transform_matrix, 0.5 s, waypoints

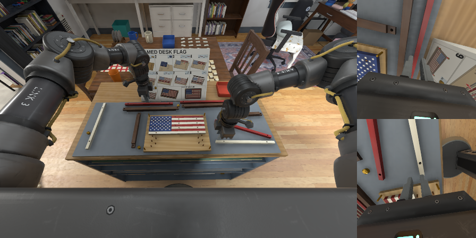R 409 -203 67, 1 0 -100, -100 0 -1, 19. L 648 184 69, 0 0 -100, 100 2 0, 19. Base. Head 0 56. Camera 121 0 637, 56 0 -83, 0 -100 0
right matrix: -0.002 -1.000 0.009 0.409 -1.000 0.002 0.000 -0.203 0.000 -0.009 -1.000 0.067; gripper: 0.019
left matrix: -0.020 1.000 0.000 0.648 1.000 0.020 0.000 0.184 0.000 0.000 -1.000 0.069; gripper: 0.019
base: 0.000 0.000 0.000
head: 0.000 0.980

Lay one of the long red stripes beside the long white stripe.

right matrix: -0.011 -1.000 -0.001 0.391 -1.000 0.011 0.001 -0.344 -0.001 0.001 -1.000 0.068
left matrix: -0.020 1.000 0.000 0.648 1.000 0.020 0.000 0.185 0.000 0.000 -1.000 0.069
